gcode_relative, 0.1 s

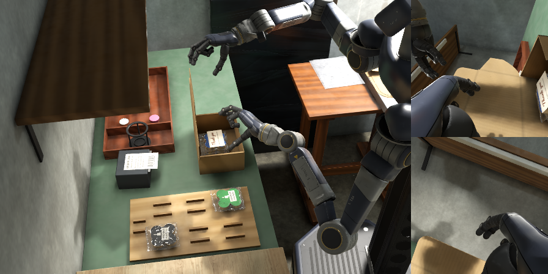R 610 -145 362, 48 44 -76, 80 14 59, 72, tips 15 3 124, 24 88 125, 6 91 125, -10 40 66, -21 39 60. L 533 -28 190, 85 -8 -53, -24 83 -51, 96, tips 15 13 123, 24 -106 124, 6 -106 125, -10 -40 66, -21 -39 60. Base. Camera 485 1127 1250, 8 -72 -69, -100 -6 -4

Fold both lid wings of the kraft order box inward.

T1 G91 G1 X12.9 Y1.5 Z-0.1 A-0.4 B-0.1 C-0.4 S49.7
T1 M100 (thumb) 0.0 2.4 0.1
T1 M100 (index) 0.3 -2.9 0.0
T1 M100 (middle) 0.0 -3.5 0.0
T2 G91 G1 X6.6 Y18.1 Z10.3 A-3.7 B-1.5 C-0.4 S95.8
